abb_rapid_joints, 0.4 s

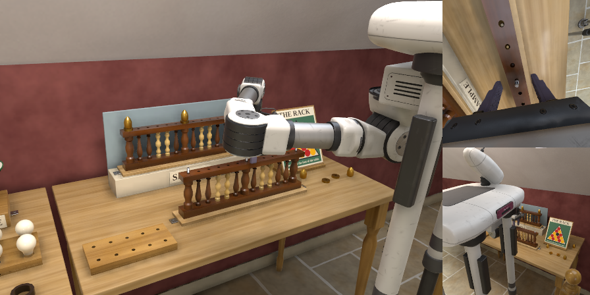R joints -66 93 85 119 86 94 48, 660 54 174, 1 3 -100, -98 20 0, 60. Torso joints 632. Base. Camera -121 853 635, 70 -61 -36, -65 -76 3
MoveAbsJ [-66.3,92.9,84.7,119.4,86.1,94.2,48.2], vmax, fine, tool0;
g_MoveTo 59.9;
Set_torso [632.4];
Set_base [0.0,0.0,0.0];

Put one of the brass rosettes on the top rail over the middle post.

MoveAbsJ [-58.6,95.7,80.5,121.5,81.0,96.1,37.8], vmax, fine, tool0;
g_MoveTo 53.9;
Set_torso [630.9];
